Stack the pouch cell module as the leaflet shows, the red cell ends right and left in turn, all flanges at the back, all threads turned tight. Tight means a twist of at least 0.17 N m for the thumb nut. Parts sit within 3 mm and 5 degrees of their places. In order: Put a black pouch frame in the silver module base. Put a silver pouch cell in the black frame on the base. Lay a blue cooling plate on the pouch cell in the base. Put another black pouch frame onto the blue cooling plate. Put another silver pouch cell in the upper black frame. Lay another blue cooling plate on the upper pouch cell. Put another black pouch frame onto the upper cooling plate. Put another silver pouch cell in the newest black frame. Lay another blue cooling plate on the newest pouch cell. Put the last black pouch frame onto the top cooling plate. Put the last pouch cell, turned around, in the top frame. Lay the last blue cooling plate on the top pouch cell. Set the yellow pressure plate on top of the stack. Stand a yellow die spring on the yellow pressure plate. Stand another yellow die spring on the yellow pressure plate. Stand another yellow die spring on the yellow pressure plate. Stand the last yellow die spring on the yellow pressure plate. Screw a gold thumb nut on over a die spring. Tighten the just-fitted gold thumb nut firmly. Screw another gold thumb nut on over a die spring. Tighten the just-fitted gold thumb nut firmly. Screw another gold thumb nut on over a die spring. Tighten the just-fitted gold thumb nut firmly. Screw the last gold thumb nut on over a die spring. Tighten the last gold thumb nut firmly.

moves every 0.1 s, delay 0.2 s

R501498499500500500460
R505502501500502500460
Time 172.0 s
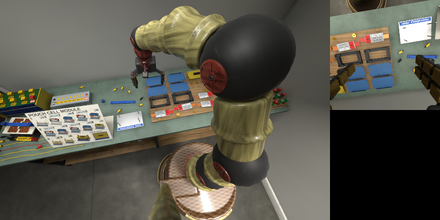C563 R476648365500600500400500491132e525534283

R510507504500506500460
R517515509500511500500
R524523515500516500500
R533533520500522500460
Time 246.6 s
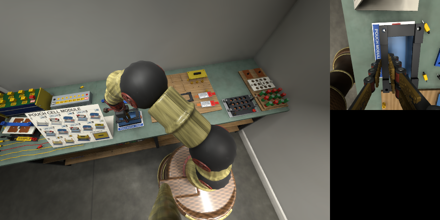C563 R431710336500600500479500598016e487561295

hold
hold
R501504499
R501511499
R501518499
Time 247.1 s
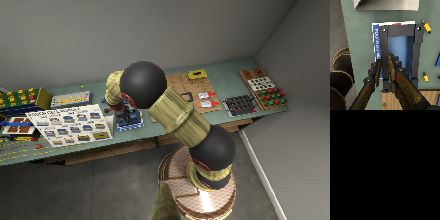C563 R431710336500600500479500598016e486562295

R501519499
R502517499
R501513499
R502510499
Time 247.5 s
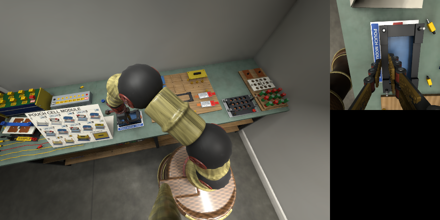C563 R431718336500600500479500598016e483567298

R501507499
R501503499
R501501499500500500510
R501499499500500500507
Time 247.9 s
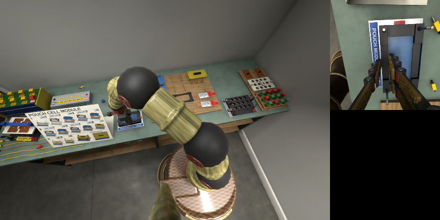C563 R431723336500600500479500598016e482569299

hold
hold
hold
hold
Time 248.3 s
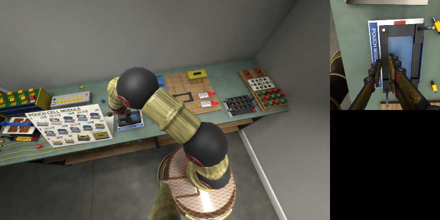C563 R431723336500600500479500598018e481570299

hold
hold
R501491500
R501481499
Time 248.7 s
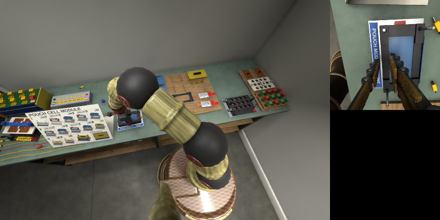C563 R431723336500600500479500598023e481570299

R501468499
R502458499500500500540
R506454501500500500540
R513457503500500500540
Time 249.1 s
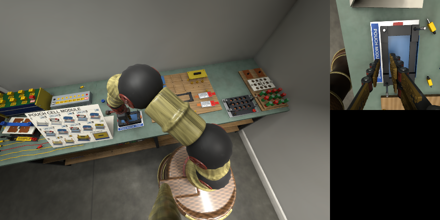C563 R432712336500600500479500598024e486562295

R527468507500500500540
R541481511500501500540
R555492514500501499540
R563497517500501499536
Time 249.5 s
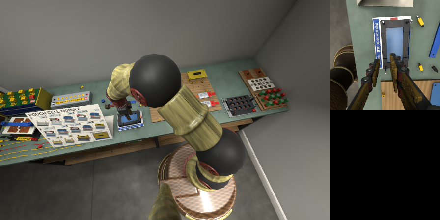C563 R442699339499600500480500598030e497553293

R567499518
R568499518500501500500
R568498518
R569499518500501499500
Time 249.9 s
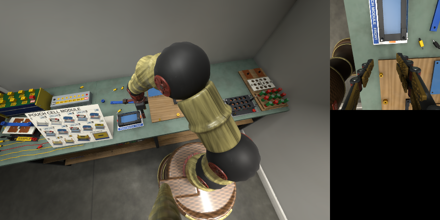C563 R468698347499600500481500598064e510548294

R569499518500502498500
R569499518
R568499518501501499500
R569499518501501499500
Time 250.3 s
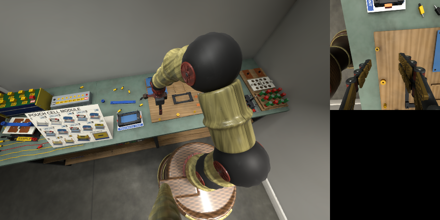C563 R496698354499600499483500599066e523546297

R569500518
R568501519501501498500
R568506519
R568510519500501499500
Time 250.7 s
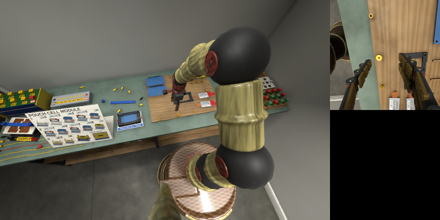C563 R523699362499600500484500599066e535546300

R567515518500501499500
R566518518
R566521517501501498500
R565522517501502498500
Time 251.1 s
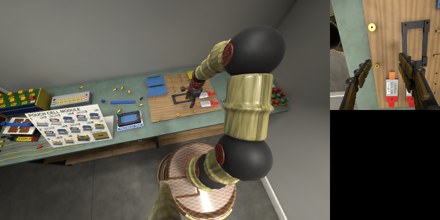C563 R551705369499600500485500599066e547551308

R562522517
R557521515500501499500
R548518513
R537515510
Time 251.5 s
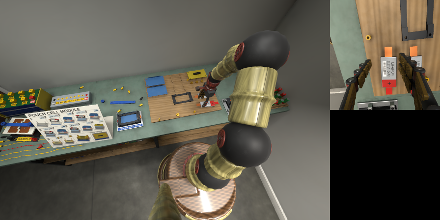C563 R576714376499600499487500599066e561560317

R522513506
R509512502
R501507500
hold
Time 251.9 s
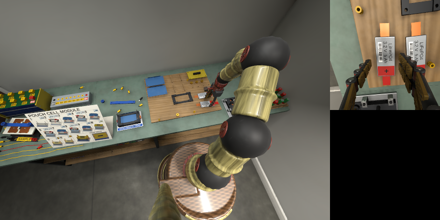C563 R586721379499600499488501599066e567566322

hold
hold
hold
hold
R498499500
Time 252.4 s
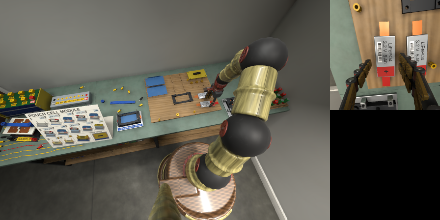C563 R587722379500600500488500599066e567566322

hold
hold
hold
R499505498501501500500
R499512498
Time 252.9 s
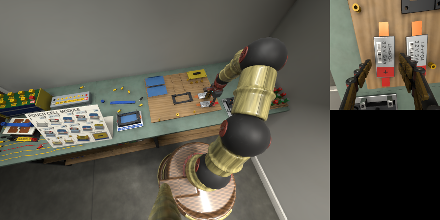C563 R586722379500600500488500599066e567567322

R498515498
R499512500
R499506499
R499501499
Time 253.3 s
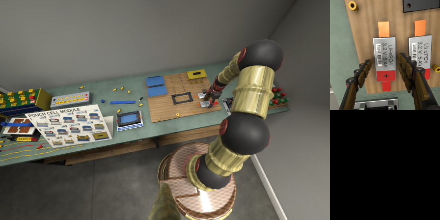C563 R586728379500600500488500599066e568570325

R499498499
R500498499500500500485
hold
hold
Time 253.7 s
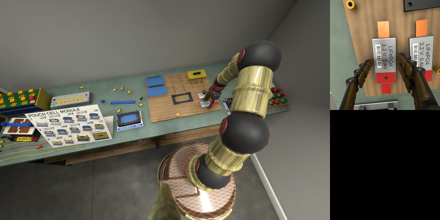C563 R586728379500600500488500599066e568571325

hold
R499498499
hold
hold
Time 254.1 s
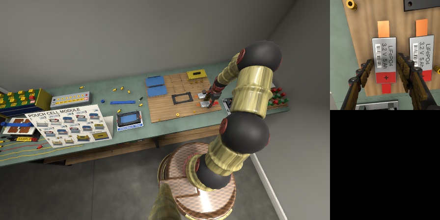C563 R586728379499600500488500599054e568571325

hold
R499491499500500499495
R498482499
R495472499
R489467496
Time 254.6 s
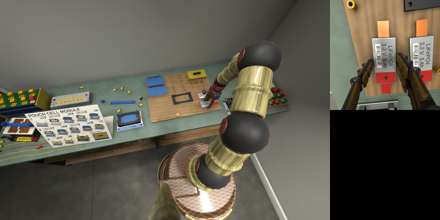C563 R586727379500600500488500599054e567569323

R475469493
R461474491
R449478488500499501500
R442477487500498501500
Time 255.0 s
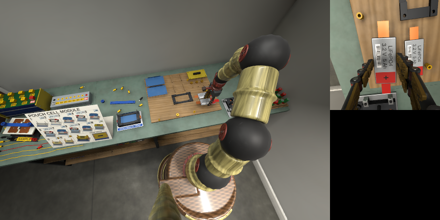C563 R579715377501600500488500599054e560560317

R438476485
R437476485499499501500
R437479485499499501500
R436481485
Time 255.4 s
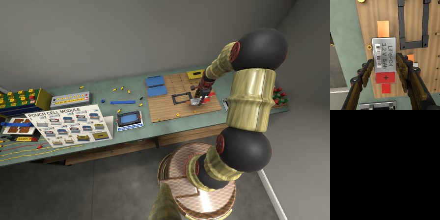C563 R555706372501600501487499599054e547551308

R435484486500499501500
R435488485
R435492485499498502500
R435495485
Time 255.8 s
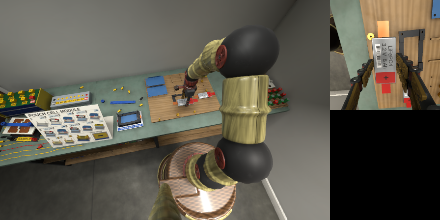C563 R529699367501600501485499599054e535547301

R435497485
R434499484500499501500
R434498485
R434498485500499501500
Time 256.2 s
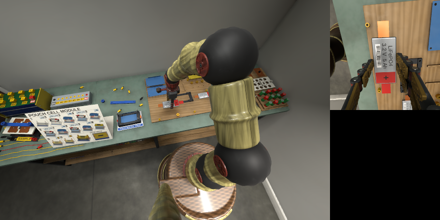C563 R502697361501600500484500599054e523547299

R435499485500499502500
R435499485500498502500
R435499484
R434498485
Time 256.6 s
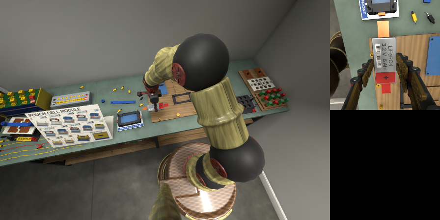C563 R475698355501600501482500598054e511550297

R435498485499499501500
R437499485
R444500487500499502500
R453503489500499502500
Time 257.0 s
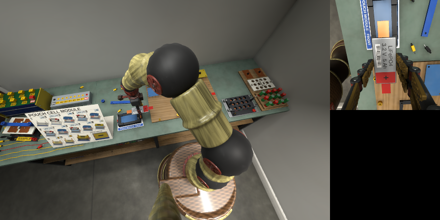C563 R448697349501600500480500598054e498554296

R468509492
R481516495
R492518498500500501500
R498515500
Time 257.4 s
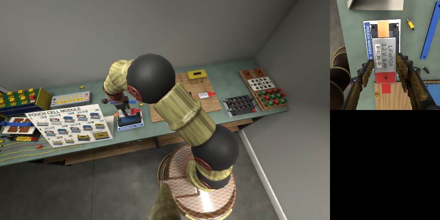C563 R430700345501600500479500598054e489560297

R501508500
hold
hold
hold
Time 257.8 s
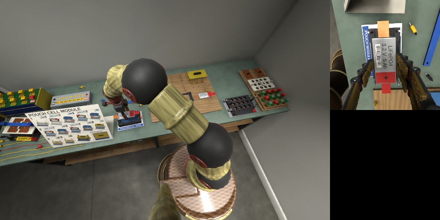C563 R429707345500600500479500598054e487563298

hold
R502498499
R503497499
hold
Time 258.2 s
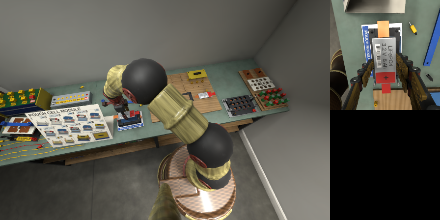C563 R429706345500600500479500598054e487563298

hold
hold
hold
R501504499
R501512500
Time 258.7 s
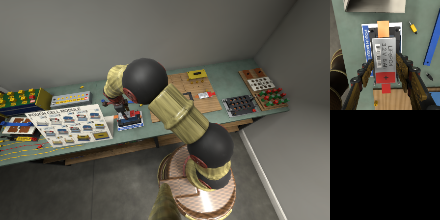C563 R429706345500600500479500598054e487562298

R502520500
R502523500
R502520499
R501513500
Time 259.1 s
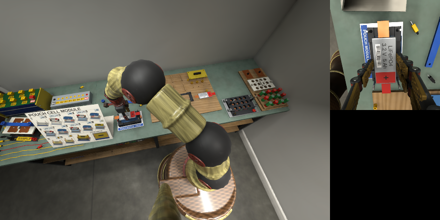C563 R429713345500600500479500598054e484567301

R501505499
hold
hold
hold
